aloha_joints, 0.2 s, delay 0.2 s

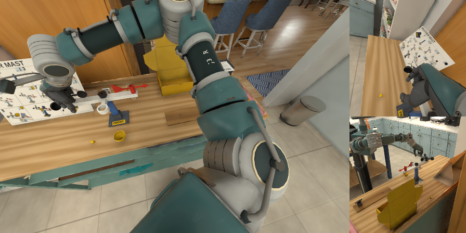R joints 114 27 -111 99 84 -48 59, 576 51 219, -6 14 -99, 93 37 -1, 21, tips 15 22 124, 15 72 126, 6 44 74, -10 40 64, -22 40 58. Torso joints 722. Base. Head -44 56. Camera 105 -52 561, 41 -38 -83, -69 -73 0
[1.984, 0.478, -1.932, 1.726, 1.459, -0.843, 1.034, 0.22, 0.015, 0.022, 0.124, 0.015, 0.072, 0.126, 0.006, 0.044, 0.074, -0.010, 0.040, 0.064, -0.022, 0.040, 0.058, 0.722, 0.000, 0.000, 0.000, -0.759, 0.975]

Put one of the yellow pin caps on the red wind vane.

[1.869, 0.372, -2.010, 1.796, 1.136, -0.864, 1.370, 0.22, 0.015, 0.022, 0.124, 0.016, 0.071, 0.126, 0.006, 0.044, 0.075, -0.009, 0.041, 0.066, -0.021, 0.039, 0.059, 0.721, 0.000, 0.000, 0.000, -0.757, 0.975]
